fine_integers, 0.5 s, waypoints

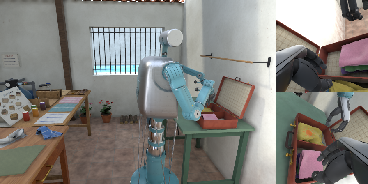R 413 10 213, 0 0 -100, 62 79 0, 28, tips 15 26 124, 21 68 125, 4 68 125. L 523 200 213, 0 0 -100, -61 79 0, 28, tips 15 -25 124, 21 -69 125, 4 -68 125. Base. Camera -255 -1202 682, 8 96 -27, 100 -8 0
41287,989,21328,-10291,-29664,6,2750,1507,2567,12434,2107,6824,12522,389,6811,12496,52313,19990,21287,-10189,29675,-9,2803,1539,-2532,12424,2124,-6854,12495,417,-6816,12495,0,0,0

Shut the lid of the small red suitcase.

38576,1959,19308,-8268,-31839,-2373,2551,1507,2667,12434,2106,6803,12587,389,6711,12496,55799,19867,28360,-13305,27734,-1573,3379,1539,-2232,12424,2124,-7154,12495,417,-7116,12495,-3,1,0
